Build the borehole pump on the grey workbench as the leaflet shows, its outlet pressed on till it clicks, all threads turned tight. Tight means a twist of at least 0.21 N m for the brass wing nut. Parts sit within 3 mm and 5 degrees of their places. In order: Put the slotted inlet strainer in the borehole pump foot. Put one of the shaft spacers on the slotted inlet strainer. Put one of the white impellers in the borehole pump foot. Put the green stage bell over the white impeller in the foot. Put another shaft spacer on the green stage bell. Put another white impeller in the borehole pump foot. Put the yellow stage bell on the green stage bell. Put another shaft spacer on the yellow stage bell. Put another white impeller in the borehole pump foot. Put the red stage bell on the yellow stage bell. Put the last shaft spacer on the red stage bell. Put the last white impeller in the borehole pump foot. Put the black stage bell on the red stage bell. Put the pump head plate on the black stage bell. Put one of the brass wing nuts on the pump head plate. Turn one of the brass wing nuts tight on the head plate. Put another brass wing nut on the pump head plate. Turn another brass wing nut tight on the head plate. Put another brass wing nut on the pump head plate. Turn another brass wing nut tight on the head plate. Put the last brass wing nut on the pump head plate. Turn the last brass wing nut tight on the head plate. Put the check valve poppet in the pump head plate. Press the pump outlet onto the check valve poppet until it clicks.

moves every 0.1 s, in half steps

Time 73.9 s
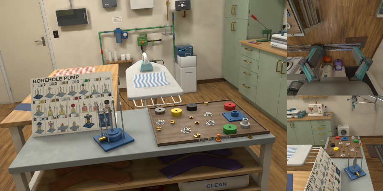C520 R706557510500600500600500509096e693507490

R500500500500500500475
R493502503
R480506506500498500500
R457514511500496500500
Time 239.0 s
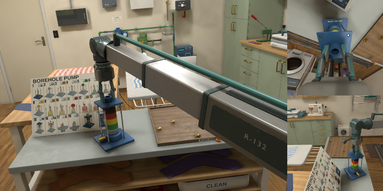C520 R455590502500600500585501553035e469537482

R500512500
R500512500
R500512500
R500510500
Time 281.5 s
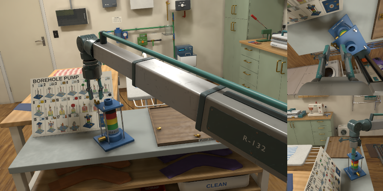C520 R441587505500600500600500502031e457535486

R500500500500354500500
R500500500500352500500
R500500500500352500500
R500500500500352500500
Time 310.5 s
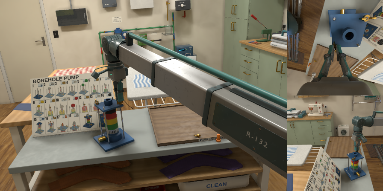C520 R468589499500600500445500583007e481537479

R498500500500652500500
R498500500500654500500
R500500500500654500500
R500500500500654500500
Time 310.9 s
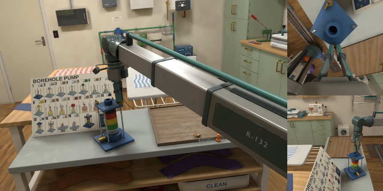C520 R468589499500600500539500592007e481537479

R500500500500654500500
R500500500500654500500
R500500500500654500500
R500500500500652500500
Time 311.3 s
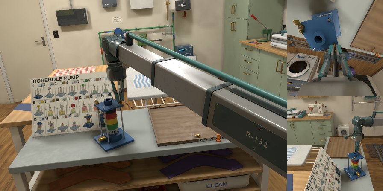C520 R468589499500600500596500529007e481537479

R500500500502652500500
R500500500502652500500
R500500500500654500500
R500500500500654500500
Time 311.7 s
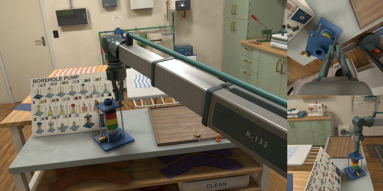C520 R468589499500600500584500445007e481537479

R500500500500654500500
R500500500500654500500
R500500500500654500500
R500498500500654500500
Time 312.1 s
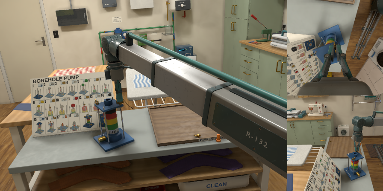C520 R468589499500600500522500402007e481537479

R500498500500652500500
R500498500500644500500
R500500500502604500500
R500500500502558500500
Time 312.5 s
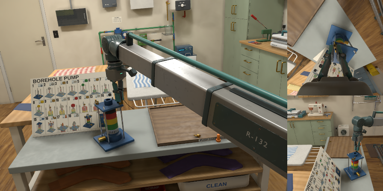C520 R468589499500600500436500423007e481537479

hold
R500500500500506500500
hold
hold
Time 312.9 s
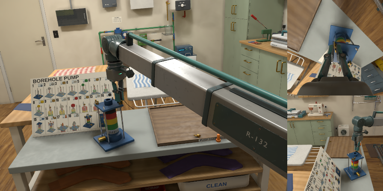C520 R468589499500600500429500429007e481537479

R500494500500500500524
R500490500500496500500
R500486500500478500500
R500488500500452500500
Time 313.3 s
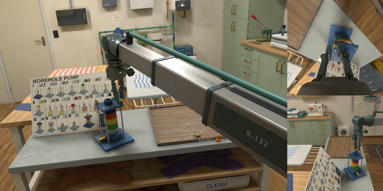C520 R468588499500600500434500425028e481536479

R500492500500414500500
R500496500500384500500
R500500500500364500500
R500500500500356500500
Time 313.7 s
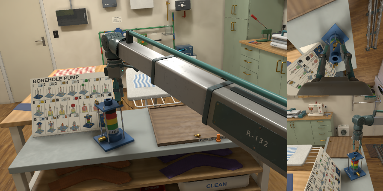C520 R468587499500600500492500400031e481535479

R500500500500354500500
R500500500500352500500
R500500500500352500500
R500500500500352500500
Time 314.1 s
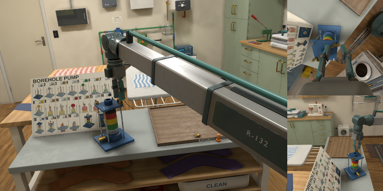C520 R468587499500600500569500428031e481535479

R500500500500352500500
R500500500500352500500
R500500500500352500500
R500500500500354500500
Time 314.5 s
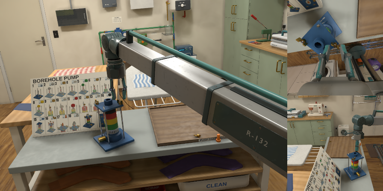C520 R468587499500600500600500504031e481535479

R500500500500354500500
R500500500500352500500
R500500500500352500500
R500500500500352500500
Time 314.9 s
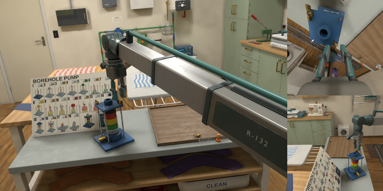C520 R468587499500600500564500577031e481535479

R500500500500352500500
R500500500500352500500
R500500500502352500500
R500500500502352500500
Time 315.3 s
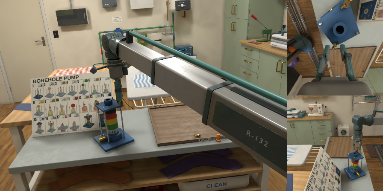C520 R468587499500600500484500599031e481535479

R500500500500354500500
R500500500500354500500
R498500500500352500500
R500500500500352500500
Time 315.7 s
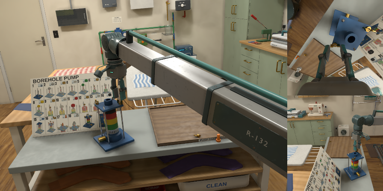C520 R468587499500600500416500554031e481535479

R500500500500352500500
R500500500500356500500
R500502500500378500500
R500504500500404500500
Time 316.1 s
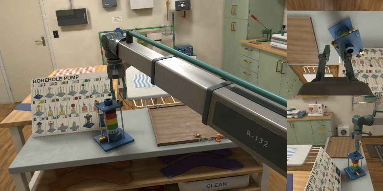C520 R468587499500600500402500480031e481535479

R500512500500442500500
R500516500
R500516500
R500508500500498500500
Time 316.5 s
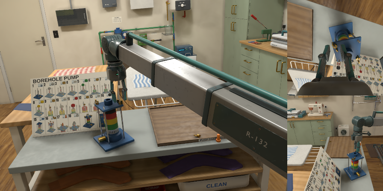C520 R468590499500600500407500462031e481537479

hold
hold
R500500500500522500477
R500500500500548500500
R500500500500588500500
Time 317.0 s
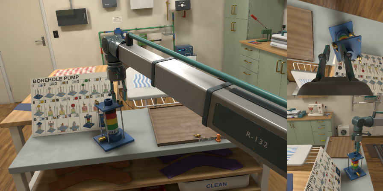C520 R468590499500600500404500471028e481537479

R500500500500620500500
R500500500500642500500
R500500500500650500500
R500500500500652500500
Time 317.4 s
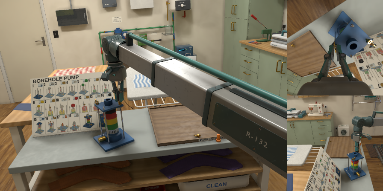C520 R468590499500600500409500543007e481537479

R500500500500654500500
R500500500500654500500
R500500500500654500500
R500500500500652500500
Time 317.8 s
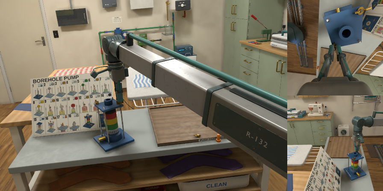C520 R468590499500600500475500597007e481537479

R498498500500652500500
R498498500500654500500
R498498500500654500500
R500500500500654500500
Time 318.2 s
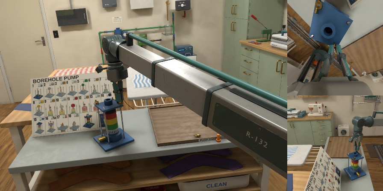C520 R468590499500600500558500581007e481537479

R500500500500652500500
R500500500500652500500
R500500500500654500500
R500500500500654500500
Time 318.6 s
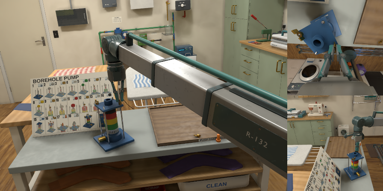C520 R468590499500600500600500508007e481537479

R500500500500654500500
R500500500500654500500
R500500500500654500500
R500500500500652500500
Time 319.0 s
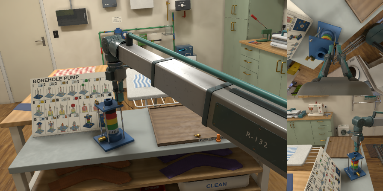C520 R468590499500600500570500428007e481537479

R500500500500652500500
R500500500500652500500
R500500500502654500500
R500500500502654500500
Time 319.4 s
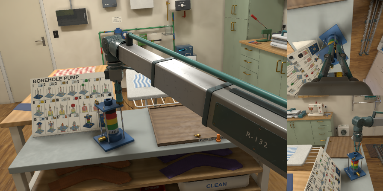C520 R468590499500600500490500401007e481537479

R500500500502646500500
R500500500500604500500
R500498500500558500500
hold
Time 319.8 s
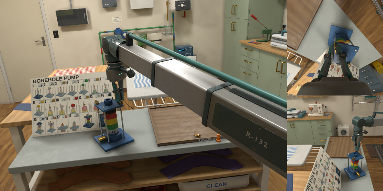C520 R468590499500600500431500428007e481537479

hold
hold
R500500500
R500498500500500500524
R500492500
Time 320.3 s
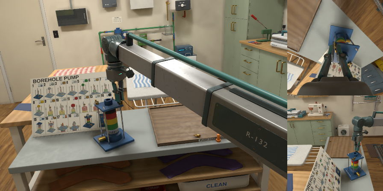C520 R468590499500600500429500429007e481537479

R500488500500488500500
R500486500500466500500
R500490500500434500500
R500494500500398500500
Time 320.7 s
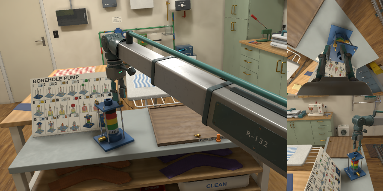C520 R468587499500600500441500419031e481535479

R500498500500372500500
R500500500500358500500
R500500500500354500500
R500502500500354500500
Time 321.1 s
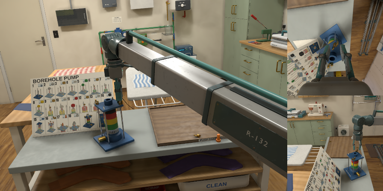C520 R468587499500600500513500401031e481535479

R500500500500354500500
R500500500500352500500
R500500500500352500500
R500500500500352500500
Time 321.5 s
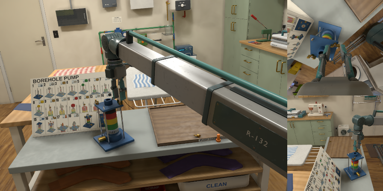C520 R468587499500600500583500444031e481535479

R500500500500352500500
R500500502500352500500
R500500502500352500500
R500500502500352498500
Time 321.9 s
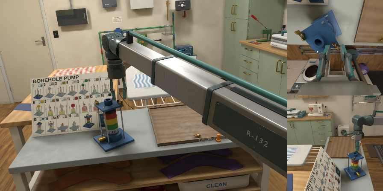C520 R468587499499600500599500514031e481535479

R500500500500352498500
R500500500500352500500
R498500500500354500500
R500500500500354500500
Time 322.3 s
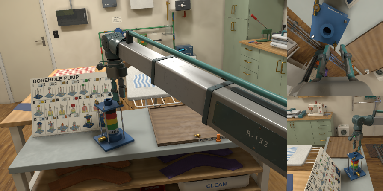C520 R468587499500600500546500589031e481535479

R500500500500352500500
R500500500500352500500
R500500500500352500500
R500500500500352500500
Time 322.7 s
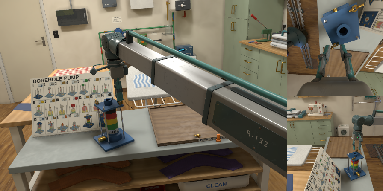C520 R468587499500600500464500593031e481535479

R500500500500352500500
R500500500500352500500
R500500500500352500500
R500500500500352500500
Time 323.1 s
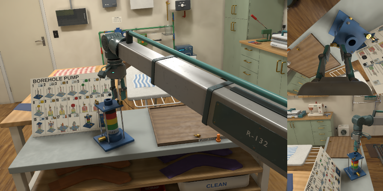C520 R468587499500600500406500535031e481535479

R500502500500366500500
R500502500500390500500
R500508500500424500500
R500514500500458500500
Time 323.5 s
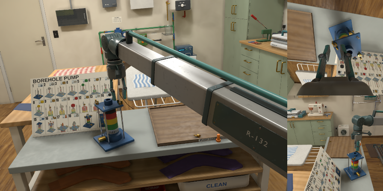C520 R468588499500600500405500469031e481535479

R500516500
R500512500
hold
hold
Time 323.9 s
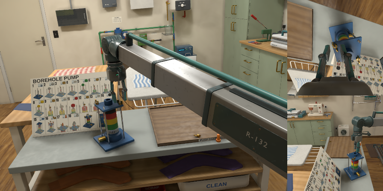C520 R468590499500600500408500462031e481537479

hold
R500500500500522500478
R500500500500548500500
R500500500500586500500
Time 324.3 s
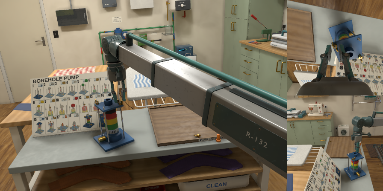C520 R467590499500600500403500476018e481537479

R500500500500614500500
R500500500500634500495
R500500500500640500500
R498498500500644500500
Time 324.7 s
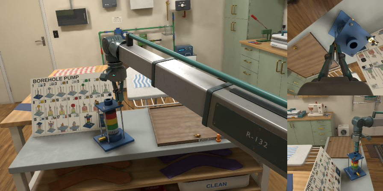C520 R468590499500600500408500539004e481537479

R498498500500644500500
R498498500500644500500
R498498500500644500500
R498498502500644500500
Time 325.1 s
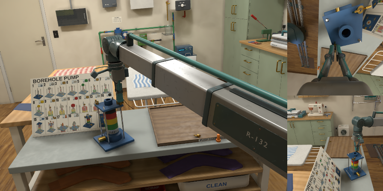C520 R468590499500600500476500597004e481537479

R498498502500644500500
R498498502500644500500
R498498502502644500500
R498498502502644500500
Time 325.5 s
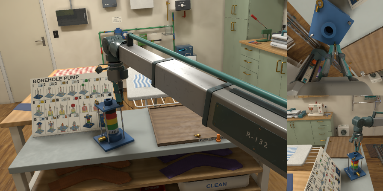C520 R468590499500600500555500584004e481537479

R498498502500644500500
R497498503500644500500
R497498503500644500500
R497498503502644500500
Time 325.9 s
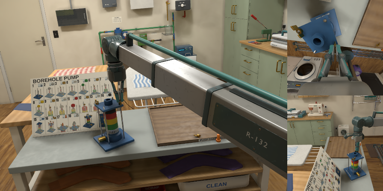C520 R468590499500600500599500517004e481537479

R499498504502644500500
R499498504502644500500
R499498504500644500500
R499498504500644500500
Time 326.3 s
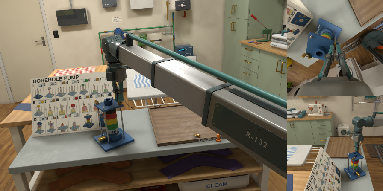C520 R467590499500600500579500439004e481537479

R500498502500644500500
R500498502502644500500
R502498502502644500500
R502498502502644500500
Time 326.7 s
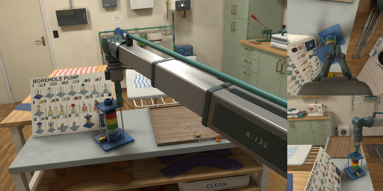C520 R467590499500600500510500400004e481537479

R502498502500636500500
R502498502500598500500
R500498500500554500500
hold
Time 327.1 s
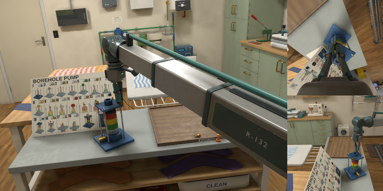C520 R467590499500600500458500409004e481537479

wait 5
R502496500
hold
hold
R500490500500500500525
R500486500500498500500
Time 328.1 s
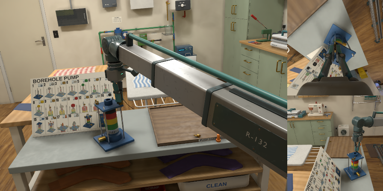C520 R467590499500600500457500410004e481537479

R500482500500478500500
R500488500500454500500
R500494500500420500500
R500496500500394500500
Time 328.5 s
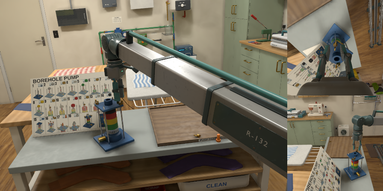C520 R467587499500600500478500403031e481535479

R500498500500376500500
R500500500500368500500
R500502500500366500500
R500502500500366500500
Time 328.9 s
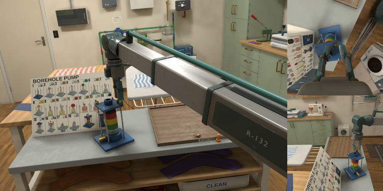C520 R468587499500600500539500408031e481535479

R500500500500368500500
R500500500500368500500
R500500500500366500500
R500500500500366500500
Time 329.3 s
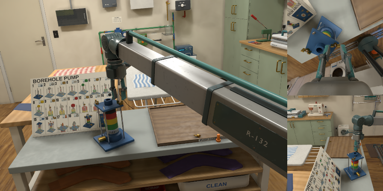C520 R468587499500600500592500460031e481535479

R500500500500366500500
R500500500500370500500
R500502500500388500500
R500504500500410500500
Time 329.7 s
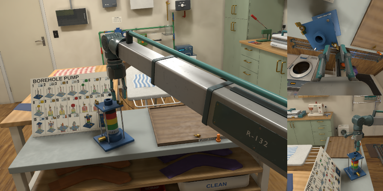C520 R468587499500600500591500541031e481535479

R500510500500444500500
R500516500
R500514500
R500508500500498500500
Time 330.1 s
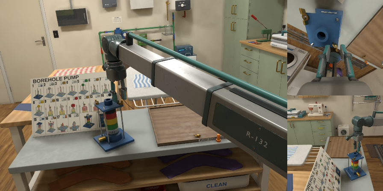C520 R468590499500600500578500562031e481537479

hold
hold
R500500500500516500477
R500500500500532500500
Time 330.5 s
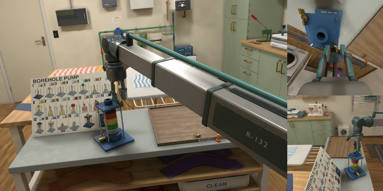C520 R468590499500600500580500559031e481537479

R500500500500546500500
R500500500500550500500
R500500500500550500500
R502500498500550500500
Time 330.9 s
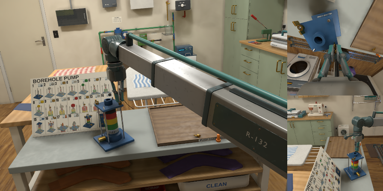C520 R467590499500600500594500535008e481537479

R500500498500550500500
R500500500500548500500
R500500500500540500500
R500500500500500500500
